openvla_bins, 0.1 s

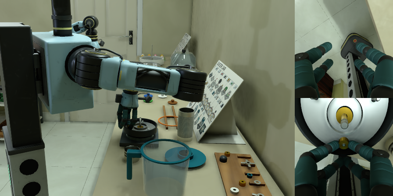R -87 106 1135, -16 96 25, 35 29 -89, 13, tips 19 -15 130, 19 14 130, -19 4 130, -19 -5 130. L -278 -156 1464, -2 95 30, 85 18 -50, 42, tips 18 29 131, 19 -29 131, -19 -29 131, -19 29 131. Base. Camera 521, 2 -95 -31

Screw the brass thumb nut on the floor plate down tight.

128 128 128 129 129 129 0 128 128 128 128 128 128 128 128 128 128 128 128 128 128 128 128 128 128 97 128 128 128 128 128 128 128 128 128 128 128 128 128 128 128
